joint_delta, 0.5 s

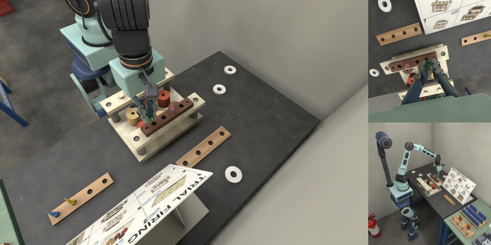R joints -31 28 -56 107 26 58 -33, 469 -105 197, 1 -1 -100, -5 -100 1, 12. Torso joints 405. Base. Camera 751 -252 628, -38 39 -84, 69 73 3

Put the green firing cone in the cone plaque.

R497509514511512484505488 B500500500
